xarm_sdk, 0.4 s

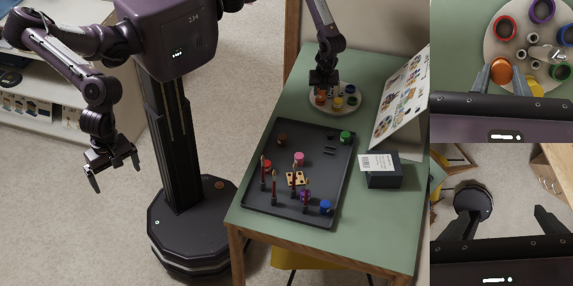R 424 -419 429, 0 0 -100, 0 -100 0, 110. L 241 524 72, -19 15 -97, 63 78 0, 34. Base. Camera 1310 -626 1447, -59 35 -73, 57 82 -8
right.set_servo_cartesian([424.4, -418.6, 429.4, 180.0, 0.1, 0.1])
right.set_gripper_position(850)
left.set_servo_cartesian([241.2, 524.0, 71.8, -179.9, -13.8, 140.8])
left.set_gripper_position(266)
base.move(0.0, 0.0, 0.0)

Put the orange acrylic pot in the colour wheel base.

right.set_servo_cartesian([424.4, -418.6, 429.4, 180.0, 0.0, 0.1])
left.set_servo_cartesian([241.8, 524.2, 60.0, -180.3, -14.0, 140.9])
left.set_gripper_position(237)
